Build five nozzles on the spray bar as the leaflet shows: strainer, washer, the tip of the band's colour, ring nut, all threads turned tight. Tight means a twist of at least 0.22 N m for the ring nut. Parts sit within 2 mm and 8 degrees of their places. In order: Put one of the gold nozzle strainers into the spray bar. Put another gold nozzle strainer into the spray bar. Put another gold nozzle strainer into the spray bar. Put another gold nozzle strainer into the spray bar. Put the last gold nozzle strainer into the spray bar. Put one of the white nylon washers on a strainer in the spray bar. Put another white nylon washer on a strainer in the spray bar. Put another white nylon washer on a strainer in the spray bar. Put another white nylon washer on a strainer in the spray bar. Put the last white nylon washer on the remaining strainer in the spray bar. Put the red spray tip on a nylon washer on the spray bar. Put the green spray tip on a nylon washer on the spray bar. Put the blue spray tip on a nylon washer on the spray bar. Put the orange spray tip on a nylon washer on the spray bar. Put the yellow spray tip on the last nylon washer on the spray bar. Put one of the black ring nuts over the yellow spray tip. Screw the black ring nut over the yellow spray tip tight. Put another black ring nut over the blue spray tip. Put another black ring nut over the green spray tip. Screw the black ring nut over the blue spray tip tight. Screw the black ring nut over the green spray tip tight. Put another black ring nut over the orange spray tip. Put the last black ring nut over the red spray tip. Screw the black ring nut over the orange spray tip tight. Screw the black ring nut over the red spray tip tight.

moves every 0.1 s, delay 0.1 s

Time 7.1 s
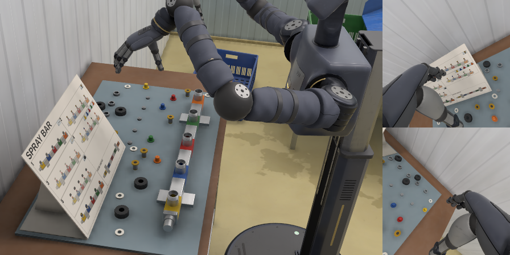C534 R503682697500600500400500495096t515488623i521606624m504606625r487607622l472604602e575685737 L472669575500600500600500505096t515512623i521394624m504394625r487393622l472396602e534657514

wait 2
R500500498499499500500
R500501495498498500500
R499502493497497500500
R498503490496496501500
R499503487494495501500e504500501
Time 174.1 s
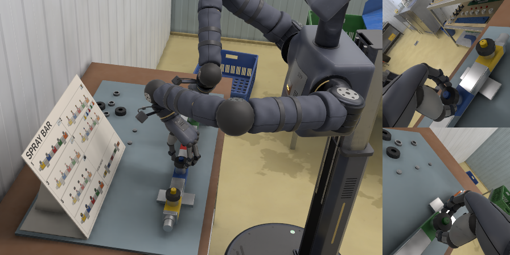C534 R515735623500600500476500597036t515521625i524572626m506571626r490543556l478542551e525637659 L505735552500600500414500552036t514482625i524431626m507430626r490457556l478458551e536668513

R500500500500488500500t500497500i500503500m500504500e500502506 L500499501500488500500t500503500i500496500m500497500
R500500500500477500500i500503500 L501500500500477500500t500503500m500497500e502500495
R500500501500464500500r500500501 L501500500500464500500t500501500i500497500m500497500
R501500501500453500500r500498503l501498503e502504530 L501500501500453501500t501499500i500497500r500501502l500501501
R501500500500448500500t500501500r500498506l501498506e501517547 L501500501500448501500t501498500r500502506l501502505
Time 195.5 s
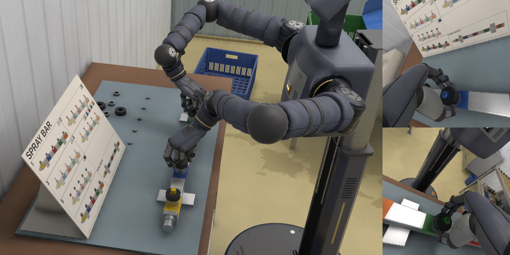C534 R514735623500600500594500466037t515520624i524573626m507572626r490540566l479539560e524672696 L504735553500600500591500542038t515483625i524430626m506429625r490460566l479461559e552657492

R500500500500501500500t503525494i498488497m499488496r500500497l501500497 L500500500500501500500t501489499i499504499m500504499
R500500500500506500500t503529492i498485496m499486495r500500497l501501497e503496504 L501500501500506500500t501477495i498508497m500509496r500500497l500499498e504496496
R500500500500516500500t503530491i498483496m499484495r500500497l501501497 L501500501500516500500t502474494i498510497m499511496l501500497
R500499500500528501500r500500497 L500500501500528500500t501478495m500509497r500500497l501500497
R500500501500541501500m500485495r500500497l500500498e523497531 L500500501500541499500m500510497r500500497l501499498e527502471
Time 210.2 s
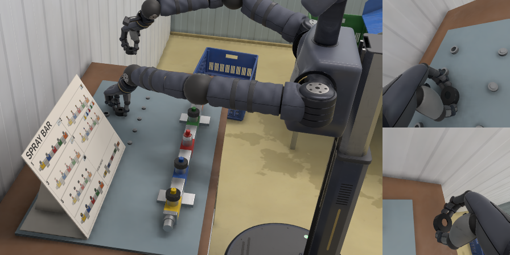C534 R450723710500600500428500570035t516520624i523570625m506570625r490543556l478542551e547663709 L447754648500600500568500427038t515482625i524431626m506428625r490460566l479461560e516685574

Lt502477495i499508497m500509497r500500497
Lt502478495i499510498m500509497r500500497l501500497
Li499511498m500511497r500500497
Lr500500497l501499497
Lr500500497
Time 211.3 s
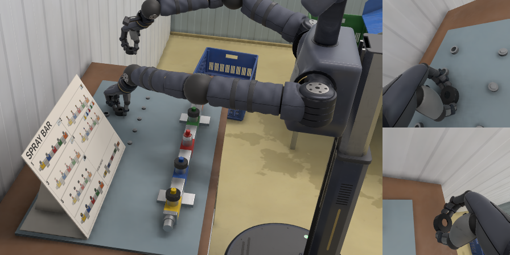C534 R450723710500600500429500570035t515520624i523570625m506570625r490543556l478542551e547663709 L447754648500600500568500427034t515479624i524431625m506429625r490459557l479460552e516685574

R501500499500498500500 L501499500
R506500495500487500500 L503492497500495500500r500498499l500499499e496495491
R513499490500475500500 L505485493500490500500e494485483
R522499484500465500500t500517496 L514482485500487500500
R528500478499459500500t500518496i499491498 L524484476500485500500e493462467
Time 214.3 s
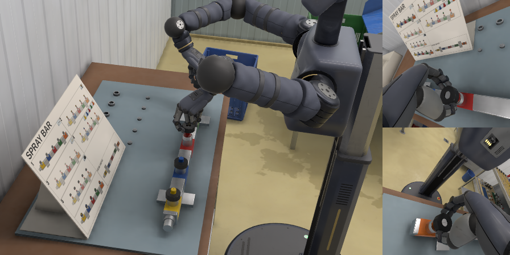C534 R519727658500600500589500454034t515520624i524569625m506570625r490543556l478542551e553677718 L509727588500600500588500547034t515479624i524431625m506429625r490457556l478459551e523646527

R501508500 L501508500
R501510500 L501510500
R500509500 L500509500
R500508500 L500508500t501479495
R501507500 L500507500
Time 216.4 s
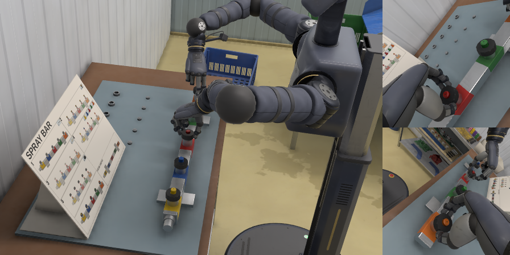C534 R519734658500600500491500400034t515520624i524569625m507570626r490543556l478542551e577678736 L510734588500600499577499436034t515479624i524430625m506429625r490457556l478459551e537650499

R500500500500528500500 L501501500501528499500e507478506
R500500500500522500500 L501501499501522499500
R500501500500520500500 L500501499500520500500e501490507
R500501500500520500500 L500501500500520500500e498512493
R499501500500522500500 L500501500500522500500e496533483
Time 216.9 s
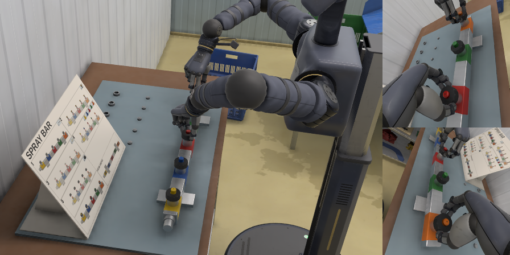C534 R519734658500600500449500414034t515520624i524569625m507570626r490543556l478542551e582676738 L510734588500600499541499409034t514479624i524430625m506429625r490457556l478459551e539642502

R500501500500526500500 L500501500500526500500e494546481
R500501500500529500500 L500501500500529499500e492548487
R499501500500531499500 L500501500501532499500e491544494
R500501501500537499500t504522495m499489497 L500501499500537500500
R500501501500542500500 L500501499500542500500
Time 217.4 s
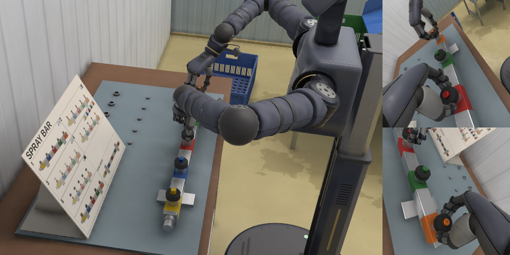C534 R519734658500600500410500456034t514520624i524569625m507570626r490543556l478542551e580675738 L510734588500600500485500401034t515479624i524430625m506429625r490457556l478459551e534666496

R499501501500547500500 L500501499500546499500
R500501501500550499500 L500501499500550499500
R500501501501552499500 L500501499499552500500e476506539
R500501501501552499500 L500501500499552500500
R500501500501552500500e455492462 L500501500499551500500e481499542
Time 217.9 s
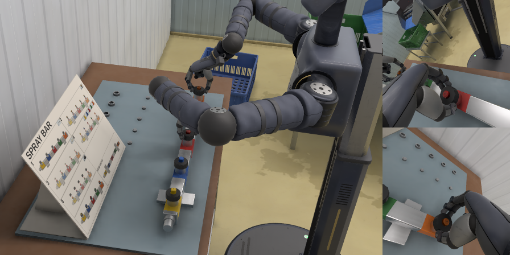C534 R519734658500600499410500544034t516520624i524569625m506570626r490543556l478542551e559678724 L510734587500600500412500452034t515479624i524431625m506429625r490457556l478459551e521672514

R501501500501552499500e460473460 L500500500500551500500e485494541
R501501500501551499500e468463460 L500500499500552500500e488491540
R501501500501551499500e476460462 L500501500499551500500
R501500500500546499500e484463466 L500501500499545501500
R501500500500537499500e491468473 L500500500499537501500
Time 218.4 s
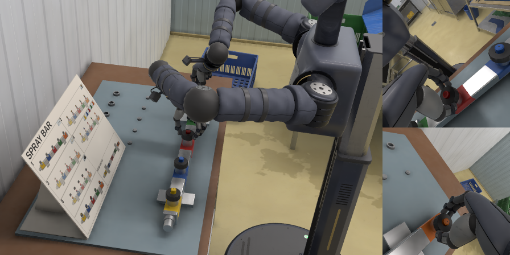C534 R519734658499600500485500599034t515520624i524569625m506570626r490543556l478542551e544660704 L510734587500600501410500544034t516480624i524431625m506430625r490457556l478459551e515668532

R502501499500526498500e497450465 L500500500499526500500
R501501500500517499500e502444460 L500500500499516500500e500494508
R500500500500509500500e503465473 L501500499500509501500
hold
hold
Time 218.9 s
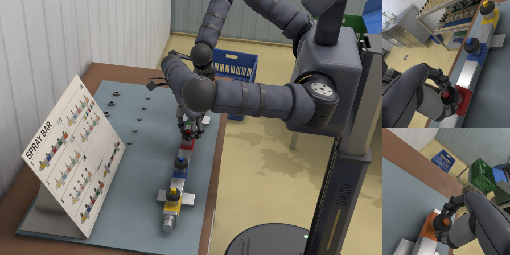C534 R519734658499600501521500598034t516520624i524570625m506570626r490543556l478542551e545642690 L510734587500600500432500573034t516480624i524431625m506430625r490457556l478459551e515666536

L500500500
Rt501521495i498490498m500490496 Lt499478495i499509498
R501500500t500510498i499495499m500495498 L500500500500499500500t499490498i500504499m500504499
R501500500500499500500t500499500i501500500m500500501 L500500500500498500500t501500500i500499500m500499500
R501500500500498500500t500498500i500501500m500502500 L500500500500497500500t500502500i500499500m500499500
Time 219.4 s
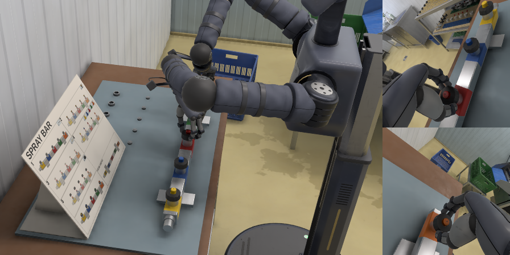C534 R519734659500600500520500598035t516520624i524570625m506570626r490543556l478542551e545641690 L510734587500600500432500573035t516481624i524430625m506430625r490457556l478459551e515666536

R501500500500498500500t500498500i500503500m500503500 Lt500503500i500498500m500498500
R501500500500492500500t500497500i500504500m500504500 L500501500500492501500t500503500i500497500m500498500
R500500500500482500500i500503500m500503500 L501501500500482500500m500498500e501500494
R500500500500469500500 L501500500500469500500t500499500i500497500m500498500r500502502l500501502
R500500500500457500500t499502500m500502500r500500503l500499501e510501521 L500499500500458500500m500498500r500501504l500501503e504503478
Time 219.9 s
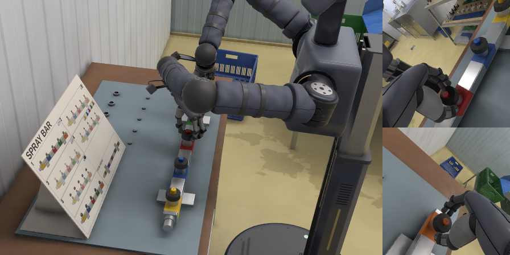C534 R519734659500600500492500600044t516515624i524574625m506574626r490543556l478542551e547640692 L510735587500600500413500550043t516484624i524426625m506426625r490457556l478459551e515667533

R500500500500451500500i500501500m500502499r500499504l501497503e513513537 L501499500500451500500t499498500r500503504l501502506
R499500500500450500500m500501499r500498507l501498505 L501500501500449500500r500501506l500500504
R499500500500450500500r500499504e525514543 L501500501500449500500m501499500r500500504l500500502e512502461
R500500499499449500500r499500503l500500502e533521550 L501500500501449500500r500500504l500500502
R500500500499449500500r500500502l500500502e541529553 L501500500501449500500
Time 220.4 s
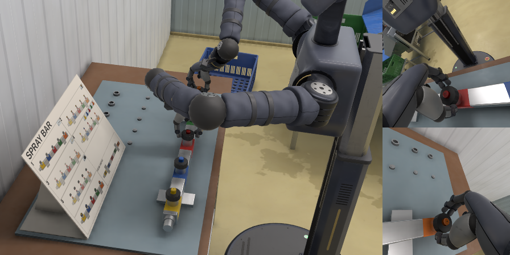C534 R519735658501600500419501559043t515517624i524575625m506576625r490541562l479539556e554645709 L510735587500600499406500467043t515483624i524425625m506425625r490459563l478460556e520668519

R500500501500449501500r500500502e546529548 L501499500500450500500
R500500501500451501500r500500502l500500502 L500499501500451500500r500500501l501500501e523491465
R500500500499454500500 L500500500500454500500l501500501
R499500500499459500500r500499501l501500501 L500500500501459500500
R499500500499466500500r500499501l501500501 L500500500501466500500e515487485
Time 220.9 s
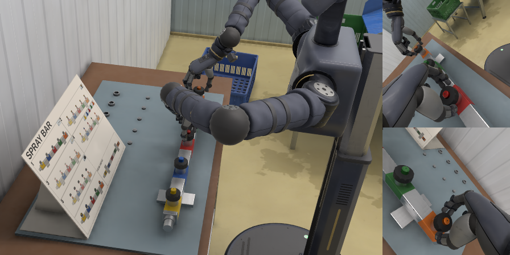C534 R519735658500600501405501470043t515518624i524575625m506576625r490541565l478539559e575655731 L510735588500600499469500405043t515483624i524425625m507424625r490460565l479460559e532665499

R499499500499472500500 L500500500500472500500l500500501
R499500501500475500500 L500500500500474500500
R499500501500475500500e501499500 L500500501500474500500
R499500500500475500500e501515505 L500500500500475500500r500500501e505479504
R500500500500474501500e500527508 L500500500499475500500e503491500
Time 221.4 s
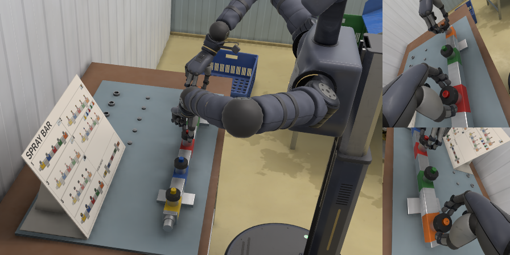C534 R518734658500600500432500426043t515517624i524575625m506576625r490540566l479539559e580652733 L510735588500600500522500403043t515482624i524425625m507424625r490460566l479460559e538656495

R500500500500474500500e498531508 L500500501499475500500e501508495
R500500500500472500500e494532505 L500500501500472500500e499521493
R500500499500466500500e489533501 L499500499500466500500e495530495
R501500499500462500500 L498499499500462500500e489534503
R501501499500457500500 L498500500500457501500e481528514
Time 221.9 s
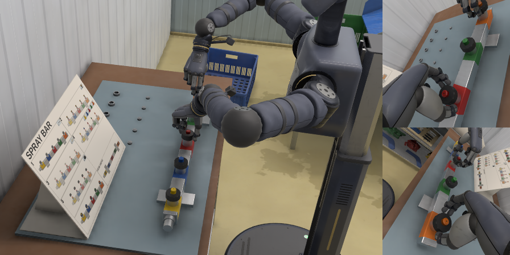C534 R519734658500600501490501400043t515517624i524575625m506576625r490540566l479539559e575670734 L510734588501600499576499435043t515482624i524425625m507424625r490460566l479460560e537665494

R500500500500452500500 L498500501500452501500
R500500500499456500500 L498500501500455500500
R500500500499464500500 L499500501500463500500
R501500499500474500500t500501500 L501500500500474500500
R501500499501484500500 L501500499499484500500
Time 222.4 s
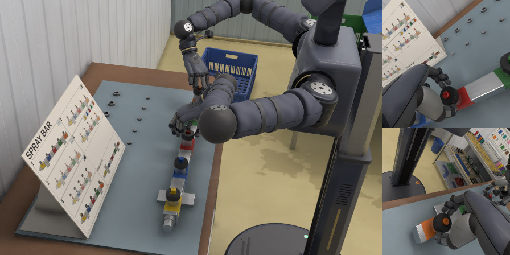C534 R519734658500600499559499419043t515517624i524575625m506576625r490540566l479539559e560674725 L509734588500600501600500502043t515482624i524425625m507424625r490460566l479460560e524670509

R500500500501492500500 L501501499499492500500
R500500500 L500500500
hold
Rt499501500
hold
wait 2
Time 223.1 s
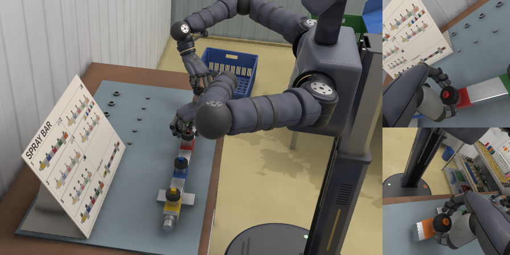C534 R519734658500600500564500423043t515517625i524575625m506576625r490540566l479539559e559675724 L509734588500600500600500509043t515482624i524425625m507424625r490460566l479460560e523670511

R500500499
Rt499502500
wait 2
R500500500500501500500t500501500i500495500m500495500 L500500500500501500500t500495500i500505500m500505500
R500500500500502500500e501496501 L500500500500502500500e501496499
Ri500495500m500495500 L500500500500502500500t500499500i500505500m500505500
R500500499500501500500i500495500m500495500 Lt500501500i500505500m499500500
R500500499500501500500i499499500m500495500 L500500500500501500500t500494499i499502499m500502499r500500499
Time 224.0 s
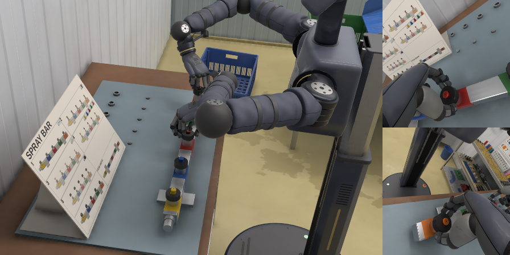C534 R519734658500600500563500422038t515517625i524571626m506571625r490540566l479539559e559673724 L509734588500600500600500507037t515481625i524429625m507428626r490460566l479460560e523669511

R500500500500503500500m500495500 L501500500500503500500t501485497i499505499m500506498r500500497l500500498
R500500500500512500500t500507499i499496499m500499499 L501500500500512500500t501479495i499508498m500509497
R500500500500523500500t501516497i499492498m500496498r500500498l500500498 L501500500500523500500t501484497i499507499m500507498r500500497l501500497
R500500501500536501500t502521496i499489498m500493497r500500497e527496518 L501500500500535500500i499508498m500508498r500500497
R500500501500545501500m500492497r500500497l501500497 L501500500500545500500t501483497r500500497l501499498
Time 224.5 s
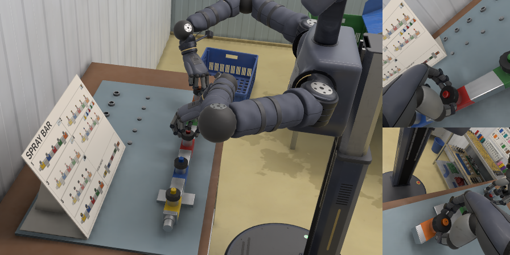C534 R519735657500600500547500412036t514518624i524569625m506569625r490540565l479539559e563674727 L510735588500600500599500488035t515479624i524430625m506428625r490460563l479460557e526669506

R500500500500545500500t503521495i499488497m500490497r500500497 L501500499500546500500t501481496i499509498m500509498r500500497l500500498e527495467
R500500500500543500500t503523495i498487497r500500497l501501497e528489513 L501500499500543499500t501480495r500500497l500500498
R500500501500539500500t504523495r500500497e522483508 L501500500501540499500t501479495i498511498m499511497l500500498
R500500501500535500500i498488497r500500497l500500498 L501500500501535500500i498511497r500499497l500499498
R501500500500533500500m499490496r500501497l500500498 L500500500500533500500l500499498
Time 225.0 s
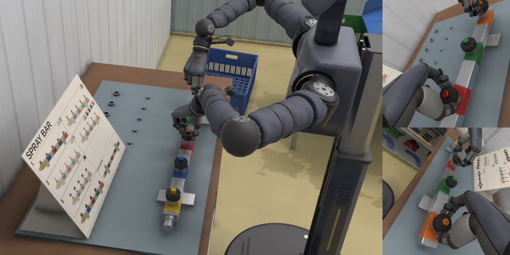C534 R518735658500600500468500405034t513519624i524569626m507568625r490540561l479540555e578668736 L510735588501600499559499420034t515478624i524430625m506428625r490460559l479460554e539667491

R501500501500532500500 L500500500500532500500l500499498
R501500500500531500500e504502502 L500500500500532500500r499499499e496514502
R501500500501532500500t506523494r500501498l500501499e501513503 L500500500500532500500e493525503
R501500500501533500500 L501500500500534500500t499478494r500498499e490528507
R501500500501537500500 L501500499500538500500
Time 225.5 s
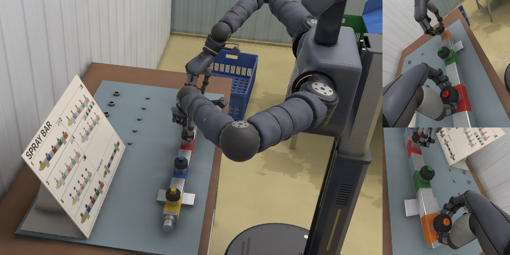C534 R518735658500600500416500446034t513520624i524569626m506569625r490541557l479540552e581668737 L510735588500600500497500400034t516479625i523430625m505430625r490458556l478459551e536675493

R501500500500541500500t506522495r499501499l500501499 L501500499500541500500
R501500500500546500500 L500500500500545500500
R501500500501549500500e455497476 L501500500500550500500
R501500499501551499500 L501500500500552500500
R501500499501552499500 L500500500499552500500
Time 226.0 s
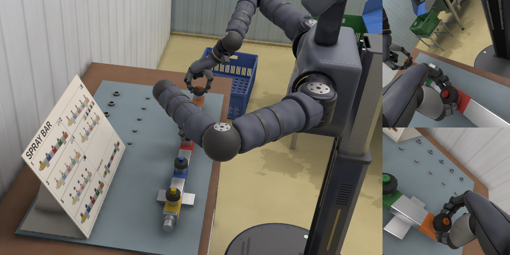C534 R518735659500600499401500517034t515520624i524569626m506568625r490542556l478542551e568669730 L510735588500600500430500429034t516479624i523430625m505429625r490457556l478459551e527680504

R501500499501552499500e454499460 L500500500499552500500e479495542
R501500498501551499500e461483459 L501500500499552500500
R501500498501551499500e468468455 L501500500499552501500e488490540
R501500498501551499500e476460455 L501500500499552501500t498478494i499510498m501509497r499500500e491476539
R501499498501545499500e484467463 L500500500499546500500e495470534
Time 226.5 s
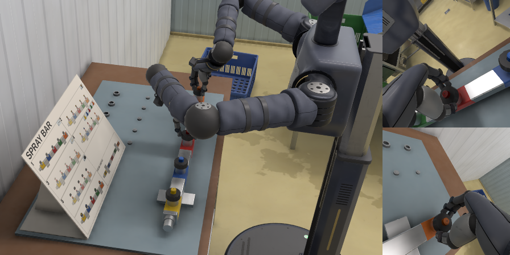C534 R519735659500600499468501595034t515520624i524569626m506568625r490542556l478542551e546658705 L510735587500600501404500527034t516479624i524430625m505430625r490457556l478459551e516674528

R500499498501537499500e490481475 L500499500499537500500e498475526
R501500497500526499500e496464466 L501499500499527501500e500480518
R500499498500516499500e502453461 L501500500499517501500
R499499499500509500500e502472474 L501500499499509501500
hold
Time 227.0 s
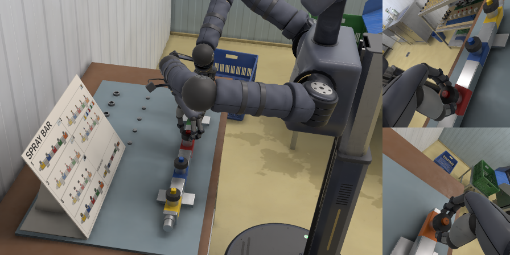C534 R519735658500600500520500598034t516520624i524570626m506568625r490542556l478542551e545641689 L510735587500600501430500572034t515479624i524431625m507429625r490457556l478459551e515666536

hold
hold
R499499499500498500500t502519496m500491497r500501500 L501499500t499480495i499508498
R499499499500497500500t501509499i499494499m500496499 L501499500500498500500t500491498i500504499m500504499
Rt500499500i500501500m500501500r500499500 Lt500501500i500499500m500499500
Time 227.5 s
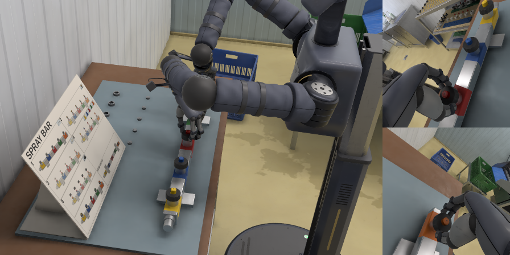C534 R519735658499600500520500598034t516520624i524570626m506568625r490543556l478542551e545640689 L510735587500600500431500572034t514479624i524431625m507429625r490457556l478459551e515666536

R499499499500497499500t500498500i500502500m500502500r500499500 L501500500499497501500t500502500i500498500m500498500
R499500499500488499500t500497500i500503500m500503500 L501500500499489501500t500502500i499497500m500497500e501497497
R500500500500477500500t500496500i500503500m500503500 L501500500500478500500t500502500i500497500m500497500
R500499500500464500500t500498500 L500499499500464500500t500502500i500498500
R500499500500453499500t500500499i500503500m500503500r500500501l500500501e511507529 L501500499500454500500e505504474
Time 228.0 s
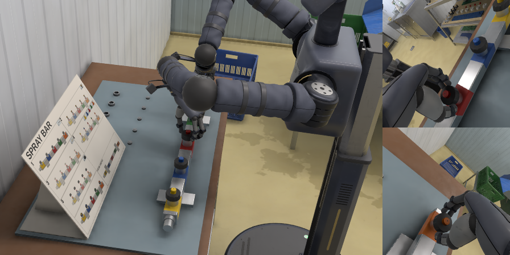C534 R519735658500600500501500600041t516516625i524573626m506572625r490542556l478542551e546639690 L510735587500600500419500558041t515483624i524427625m507426625r490457556l478459551e515666534

R500500499500449500500t500502500r500500503l500499504e514522546 L501500499500450500500t500499500i500498500r500501502l500501502
R499501501500449501500r500499503l500499503e520521546 L500500501499449500500r500503503l500501504
R499500501500449501500i500500499r500499506l501498505 L500500502500449500500r500502506l500501503
R500500499500449500500m501500500r500499505l500500503e536519548 L501499500500449500500r500500504l501502503e517498457
R500499498500449500500r500499504l500500503e542530552 L501499499500449500500i499500500r500500503l501501503
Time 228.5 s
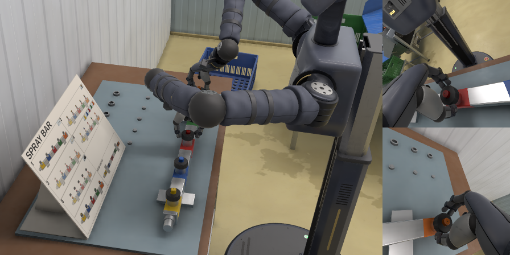C534 R519735659500600500420500559044t516517625i524576626m506575625r490541560l478540555e555645710 L510735588500600500405500468043t515483624i524425625m507425625r490460560l478460554e520667517

R500500501500450501500r500500502l500500502 L501499500500449500500r500500502l501501503
R500500502499452501500t499501500r500500502 L501500501500452501500r500500502e523492466
R500500500499454500500r500500502 L500500501501455501500r500500502l501500502
R499499499500462500500l501500501 L500499500501462500500r500500502e518486481
R498500500500471500500e510489501 L500500500501470500500r500500502
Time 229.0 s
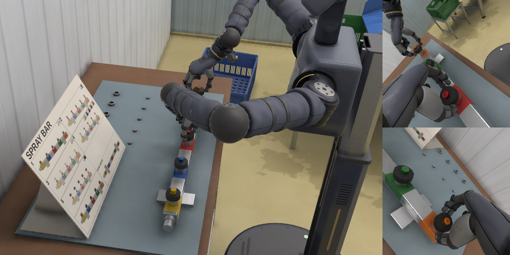C534 R519735658500600500405500470043t515518625i524576625m507575625r490540565l478540559e576654731 L510735588500600499469499405043t515483624i523425625m507425625r490460564l479461558e533663498

R499500501499475500500l501499501 L499500500500475500500
R499500501499477500500 L499500500500477500500
R499500500500477500500e499497498 L500500501500477500500
R499500500501477500500e501517507 L500500500500477500500
R499500500500477500500e502529511 L500500500500477500500e503484505
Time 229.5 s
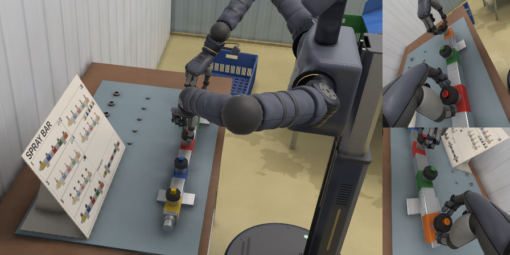C534 R519735658500600500430500428043t515518625i524576625m507575625r490540566l479539560e579649731 L510735588500600500519500402043t515483624i523425625m507425625r490460566l479461559e538653497

R500500500499476500500e500532510 L501500501499477499500e501504497
R500500499500475500500e497531507 L500500501500476499500e499519490
R500500499500469500500e492534503 L499500499500469500500e495531491
R501500499500463500500 L498500499500462501500e490536496
R501500500500458500500t500502499 L497500500500457501500e483535507
